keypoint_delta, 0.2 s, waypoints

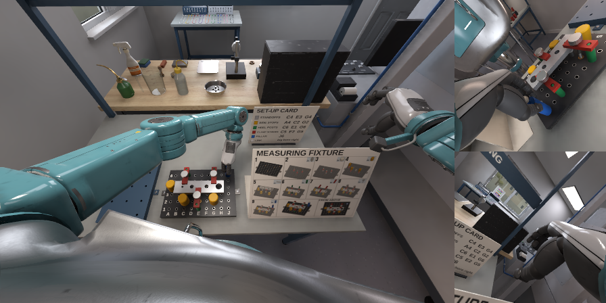R 378 275 321, 14 83 54, 20 -56 80, 65, tips 15 6 125, 24 87 125, 7 87 126. L 1 570 338, 0 100 -1, 15 1 99, 14, tips 22 -32 124, 23 -61 125, 5 -61 125. Base. Head 14 53. Camera 660, 0 80 60, 100 0 0

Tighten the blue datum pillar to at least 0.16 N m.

R501500501498503494500500503t500500500i500500500m500500500 L502498499504500487495501517t487467484i498515494m501515492 B500500500
